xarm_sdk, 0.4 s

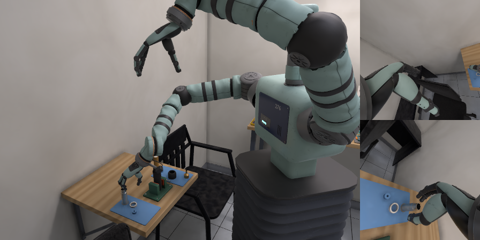R 591 -144 110, 4 -26 -97, 98 19 -1, 41, tips 13 13 104, 20 67 105, 6 66 105. L 478 102 613, 0 0 -100, -100 0 0, 81, tips 13 10 103, 18 -89 104, 3 -90 105. Base. Camera 546 729 722, -17 -91 -36, -98 20 -3
right.set_servo_cartesian([590.9, -144.3, 109.6, -179.7, 15.2, 101.0])
right.set_gripper_position(433)
right.move_thumb(12.6, 12.7, 104.2)
right.move_index(19.9, 66.6, 105.3)
right.move_middle(5.5, 66.2, 105.3)
left.set_servo_cartesian([477.7, 102.2, 612.8, -179.8, -0.1, -90.0])
left.set_gripper_position(850)
left.move_thumb(12.7, 10.3, 103.3)
left.move_index(17.8, -89.0, 104.3)
left.move_middle(3.4, -89.5, 105.2)
base.move(0.0, 0.0, 0.0)

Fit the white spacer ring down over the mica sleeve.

right.set_servo_cartesian([593.6, -142.0, 40.2, -180.0, 15.2, 101.0])
right.set_gripper_position(449)
right.move_thumb(12.7, 11.6, 104.1)
right.move_index(19.9, 67.2, 105.2)
right.move_middle(5.5, 66.8, 105.4)
left.set_servo_cartesian([478.4, 102.5, 612.5, -179.9, -0.1, -90.0])
base.move(0.2, 0.0, 0.0)
